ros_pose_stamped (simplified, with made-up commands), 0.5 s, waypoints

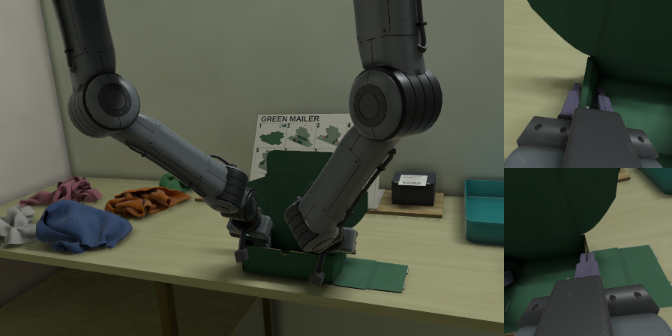R 335 -141 55, 84 0 -54, 0 -100 -1, 2. L 338 65 36, 65 8 -76, 0 -99 -10, 31. Base. Camera -650 -366 525, 88 39 -26, 38 -92 -8
right_pose: {position: {x: 0.3345, y: -0.1415, z: 0.0546}, orientation: {x: -0.878, y: 0.004, z: -0.478, w: 0.004}}
right_gripper: {position: 0.0017}
left_pose: {position: {x: 0.3378, y: 0.0645, z: 0.0363}, orientation: {x: -0.938, y: 0.016, z: -0.343, w: 0.050}}
left_gripper: {position: 0.0310}
base: {forward: 0.0000, left: 0.0000, turn_left: 0.000}

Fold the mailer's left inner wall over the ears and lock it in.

right_pose: {position: {x: 0.3314, y: -0.1418, z: 0.0441}, orientation: {x: -0.887, y: 0.003, z: -0.462, w: -0.001}}
right_gripper: {position: 0.0001}
left_pose: {position: {x: 0.3358, y: 0.0721, z: 0.0347}, orientation: {x: -0.937, y: 0.015, z: -0.343, w: 0.059}}
left_gripper: {position: 0.0011}
base: {forward: -0.0001, left: 0.0003, turn_left: 0.000}
